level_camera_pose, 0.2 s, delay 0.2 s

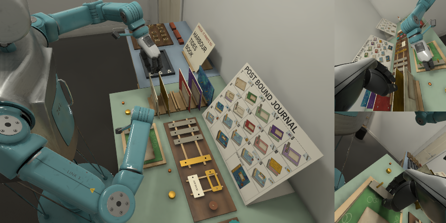R -117 751 581, -1 100 3, -22 -3 98, 21, tips 15 28 124, 21 63 126, 4 64 125. L -61 574 741, 0 100 0, -75 0 66, 6, tips 15 -36 125, 21 -57 125, 4 -57 125. Base. Camera 781, 0 74 67, 100 -1 0
R471688395499600503478497598021t500500500i500500500m500500500 L485643435500600500425500566006t500500500i500500500m500500500 B500500500

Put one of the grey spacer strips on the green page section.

R471688395499600503478497598027t500496500i500504500m500504500
